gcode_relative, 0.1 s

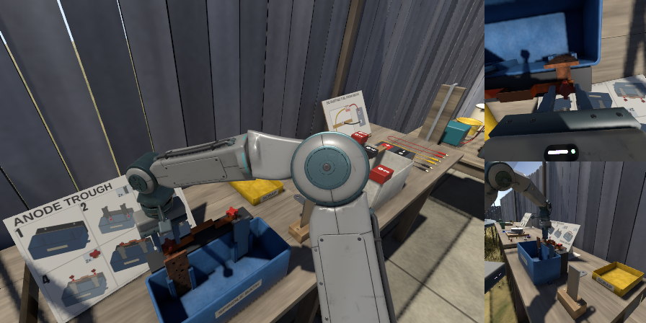R 388 376 161, 0 0 -100, -61 80 0, 37. Base. Camera 13 156 657, 84 6 -53, 7 -100 0

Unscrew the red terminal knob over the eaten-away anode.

G91 G1 X0.0 Y0.0 Z0.0 A0.0 B-0.2 C5.3 S0.0
